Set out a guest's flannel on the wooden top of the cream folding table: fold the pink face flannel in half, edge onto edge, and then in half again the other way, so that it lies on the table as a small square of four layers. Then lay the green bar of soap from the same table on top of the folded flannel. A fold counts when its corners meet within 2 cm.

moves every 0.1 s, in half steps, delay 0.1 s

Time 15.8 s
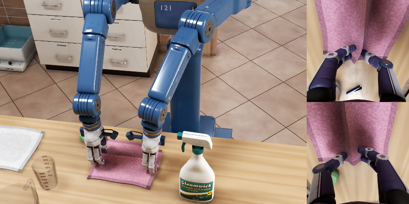C541 R443773497506600495478496402027t500466645i512507647m488513646e451666569 L487773488493600498522503598013t500514646i512489647m488478646e529679557

Ri500494499m500495500 Lt500495500i500507499
Rm500496500 Lt500499500i500507499
Ri500497500m500496500 Lt500496498i500505498m500502500
Rm500496500 Lt500492496i500508496m500505499
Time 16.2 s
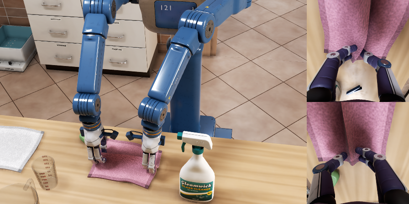C541 R443773497506600495478496402022t500466645i512501646m488508646e451666569 L487773488493600498522503598010t500512646i512492648m488478646e529679557

L516518533t500487494i500511495m500508498
Rm500496501 Lm500507498
Rm500496501
Lt500490496
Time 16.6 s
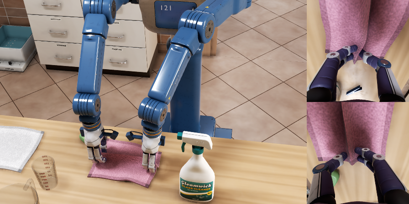C541 R443773497506600495478497402019t500466645i512500647m488505646e451666569 L487773488493600498522503598004t500509645i512492647m488484645e529679557

Rt500501500i500499500m500500499
R502506512t500505499i500496498m500498498 L516518533
Rt500509499i500493497m500495497
Rt500511498i500492496m500493497
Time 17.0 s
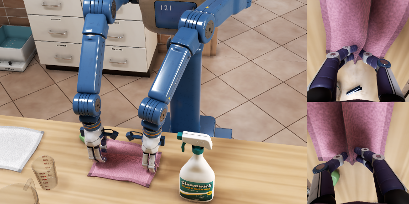C541 R443773497506600495478497402015t500468645i512498646m488502645e451666569 L487773488492600498522504598003t500509645i512492647m488485644e529679557

Rm500494498
Rt500507499i500497498m500495499
hold
Rt500507499m500496499
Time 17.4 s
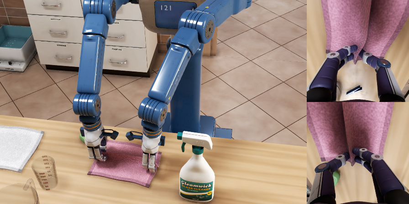C541 R444773497506600496478497402005t500474644i512494644m488497644e451666569 L487773488492600498522504598003t500509645i512492647m488485644e529679557

hold
R502500506m500496499 L518516532
R510484500 L525498529506500498500
R518462491499500498500t500507498 L531476524504500499500
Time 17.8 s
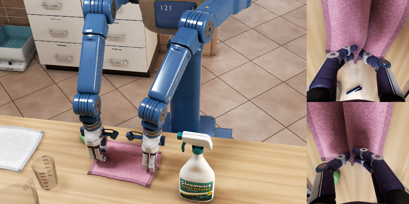C541 R444773497506600496478497402005t500474644i512495644m488497644e451666569 L487773488492600498522504598003t500509645i512492647m488485644e529679557

R529438485496498498500m500496498 L538450516500502503500m500502500
R536428487494494499500t500507498 L541436513497506505500
R538428487489486499500 L537434509491512507500
R536438487483480501500m500496498 L533446507486516508500t500490496
